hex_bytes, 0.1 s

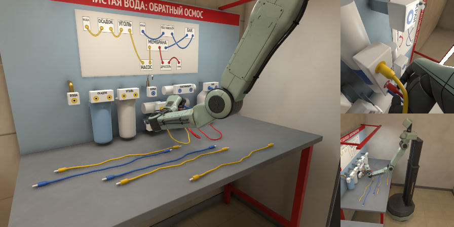R 54 243 1104, 50 42 76, 13 -90 42, 8, tips 22 37 129, 24 76 131, 8 53 86, -13 48 80. Base. Camera 396, 0 24 97, 100 1 0

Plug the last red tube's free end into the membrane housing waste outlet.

8007FB7F6800800800E6B800800800800800800800800800800800800800800800
